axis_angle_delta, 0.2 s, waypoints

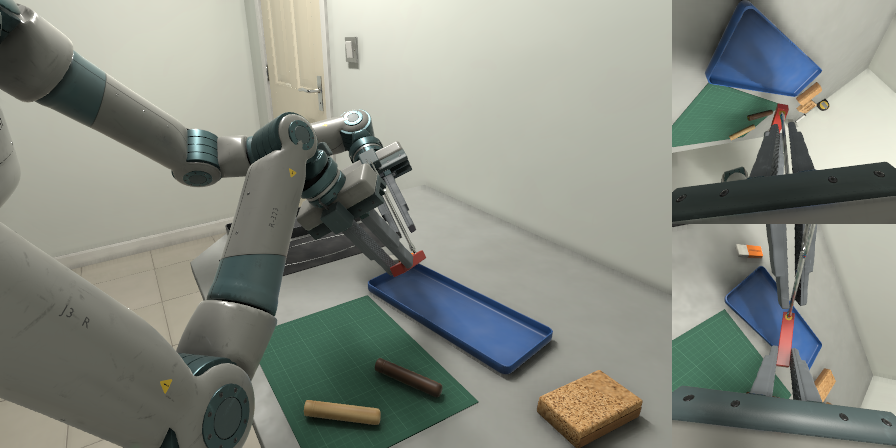R 600 33 130, 60 -10 -79, 63 -55 55, 21. L 648 109 148, -3 -87 -49, 87 -27 42, 16. Camera 320 -512 476, 29 86 -41, 94 -34 -6

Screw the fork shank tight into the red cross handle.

right position: 0.0 0.0 0.0; rotation: 0.51 -0.86 0.03 0.1; gripper: 0.0
left position: -0.3 0.1 0.0; rotation: -0.24 0.56 0.80 32.0
